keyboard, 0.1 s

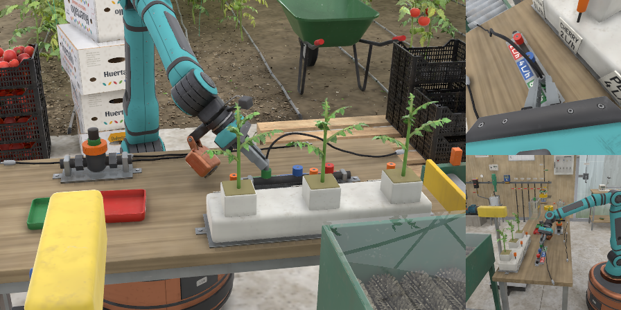R 64 643 1313, 69 71 -15, -21 0 -98, 11. Camera 705, 0 43 90, 100 1 0

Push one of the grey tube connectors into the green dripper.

> x11
